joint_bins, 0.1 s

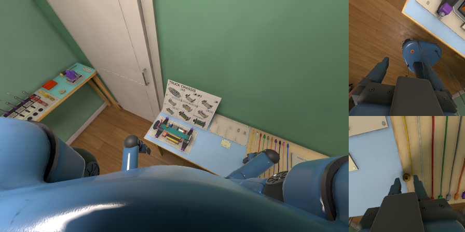R joints 55 -3 92 0 -89 -35, 272 -493 855, 0 0 -100, -34 -94 0, 36. L joints 11 -29 122 0 -93 -11, 255 250 904, 0 0 -100, 0 -100 0, 94. Torso joints 818. Base. Camera 96 7 1727, 49 5 -87, 11 -99 0

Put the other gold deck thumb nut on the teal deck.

128 128 125 128 131 128 96 128 128 128 128 128 128 255 128 128 128 128
